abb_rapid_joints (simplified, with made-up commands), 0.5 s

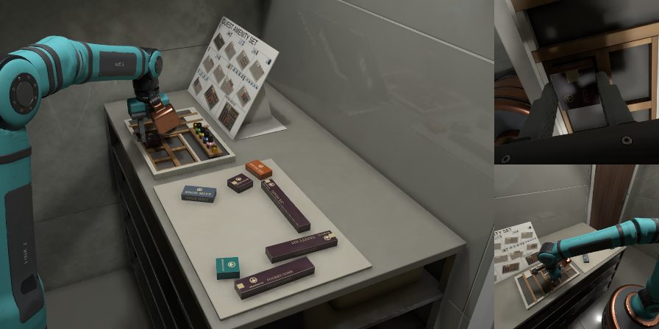R joints -57 10 100 0 70 140, 432 567 48, 0 0 -100, 99 12 0, 41. Camera 311 -718 744, 26 81 -53, 95 -31 1
MoveAbsJ [-56.8,9.7,100.2,0.0,70.1,139.8], v10, fine, tool0;
g_MoveTo 41.1;

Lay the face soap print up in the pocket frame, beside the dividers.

MoveAbsJ [-56.8,9.9,101.1,0.0,68.9,139.8], v30, fine, tool0;
g_MoveTo 37.3;
